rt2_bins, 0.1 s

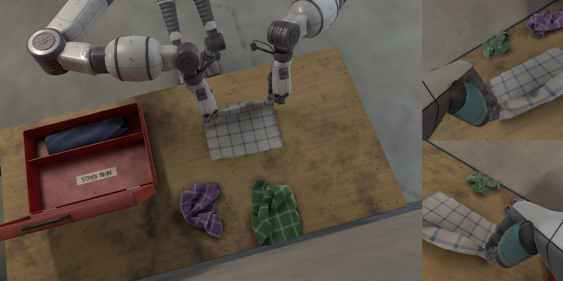R 719 -89 907, 1 8 -100, 100 -6 0, 0, tips 21 48 154, 29 64 155, 5 58 153. L 730 156 903, -1 -9 -100, -100 7 0, 0, tips 20 -49 154, 30 -60 154, 7 -63 154. Base. Camera 1165 -187 2020, -29 6 -96, 30 95 -4

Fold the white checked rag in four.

0 134 128 128 127 126 127 255 128 128 128 128 128 128 128 128 128 136 127 128 128 125 127 255 128 128 128 128 128 128 128 128 128 128 128 128
